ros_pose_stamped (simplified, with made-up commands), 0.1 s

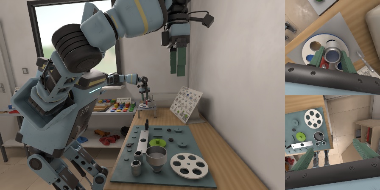R 569 -348 494, 0 0 -100, 0 -100 0, 110. L 427 681 154, 0 1 -100, 77 63 1, 46. Base. Camera 486 -794 517, -6 98 -21, 100 5 -4
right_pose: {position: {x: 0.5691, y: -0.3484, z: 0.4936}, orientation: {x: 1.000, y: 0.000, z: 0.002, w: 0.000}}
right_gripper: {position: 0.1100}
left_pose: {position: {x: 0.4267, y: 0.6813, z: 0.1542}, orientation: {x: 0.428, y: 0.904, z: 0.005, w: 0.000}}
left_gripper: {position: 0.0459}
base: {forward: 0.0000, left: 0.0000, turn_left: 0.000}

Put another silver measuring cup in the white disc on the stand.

right_pose: {position: {x: 0.5690, y: -0.3484, z: 0.4937}, orientation: {x: 1.000, y: 0.000, z: 0.002, w: 0.000}}
left_pose: {position: {x: 0.4260, y: 0.6809, z: 0.1532}, orientation: {x: 0.428, y: 0.904, z: 0.005, w: 0.000}}
left_gripper: {position: 0.0352}
